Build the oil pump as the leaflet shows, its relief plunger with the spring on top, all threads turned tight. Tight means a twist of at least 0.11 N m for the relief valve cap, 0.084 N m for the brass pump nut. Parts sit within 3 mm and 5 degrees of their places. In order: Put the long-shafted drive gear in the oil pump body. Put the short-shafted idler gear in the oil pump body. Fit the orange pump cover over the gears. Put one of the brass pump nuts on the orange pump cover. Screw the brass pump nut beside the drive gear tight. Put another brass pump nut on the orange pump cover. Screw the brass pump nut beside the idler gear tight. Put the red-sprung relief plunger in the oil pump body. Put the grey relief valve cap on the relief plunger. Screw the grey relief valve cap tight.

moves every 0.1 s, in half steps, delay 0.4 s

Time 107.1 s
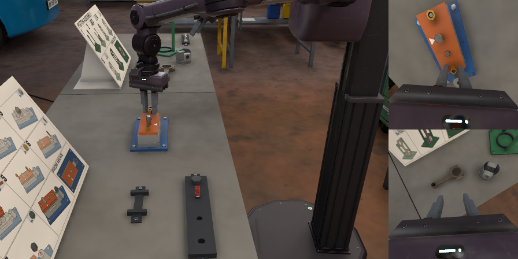C527 R499595655450584522539500592045e590528688 L465626524500600500404500528021e518531479

L503500497500396500500e499498506
L503498499500396500500e499502506
L503500497500394500500e500506504
L502500496500402500500e499500506
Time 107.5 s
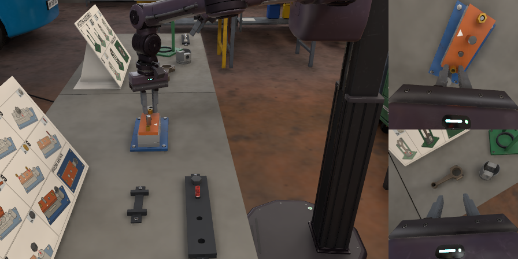C527 R499595655450584522539500592045e590528688 L465626525500600500413500450021e518531479

L502498496502440501500
L503498499502480501500
hold
L503498499
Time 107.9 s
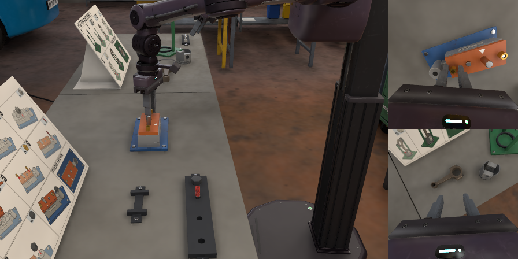C527 R499595655450584522539500592045e590528688 L465626525500600500475500403021e518531480

hold
L503498499500500500500
L503498499500500500479
hold
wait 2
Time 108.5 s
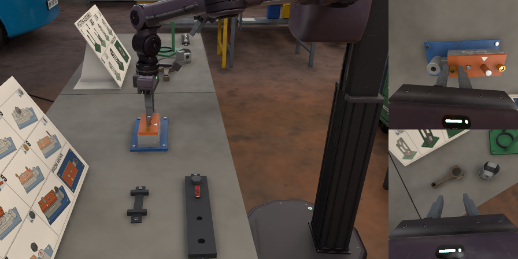C527 R499595655450584522539500592045e590528688 L465626524500600500492500400021e518531479

hold
hold
L502498495500524500500
L502500495500566500500e498486510
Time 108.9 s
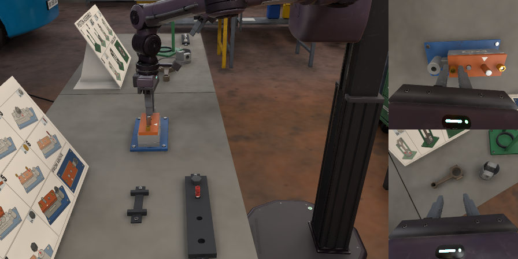C527 R499595655450584522540500592045e590528688 L465626525500600500492500400019e518531479

L502500496499596502500
L502500496499604502500
L502500496500604500500e493472516
L502500496500606500500
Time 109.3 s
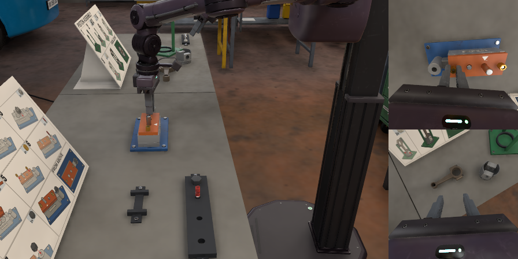C527 R499595656450584522540500592045e590528688 L465626525500600501485501401012e518531479

L502500496499606502500
L502500496499604502500
L502500495499604502500
L504500495499606502500e498492514
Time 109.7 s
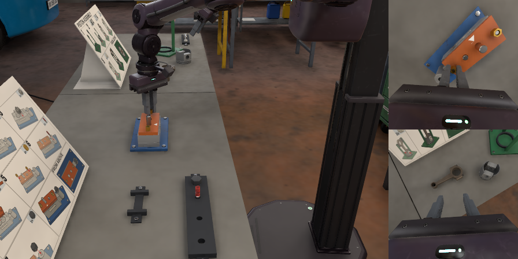C527 R499595655450584522539500592045e590528688 L465626525500600501421500439012e517525481

L504500495497606501500e498502510
L504500495500604500500e498510504
L504500495500604500500e498506504
L504500495499604502500e499500508
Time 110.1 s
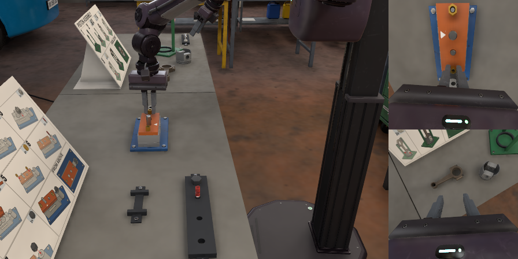C527 R499595655450584522540500592045e590528688 L465626525500600501401500515012e517520483

L504500495499604502500e498504504
L504498495500604500500e498504504
L504498495498604499500e497500512
L504498495498606499500e498504505
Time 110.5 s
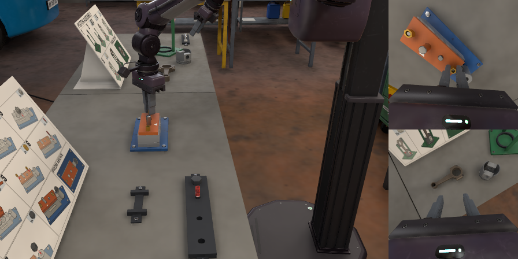C527 R499595655450584522540500592045e590528688 L465626525500600501442499582012e517520483

L504500495500606500500e498508504
L505500494500604500500e498506504
L505500494500604500500e499500508
L505500494500604500500e499500508
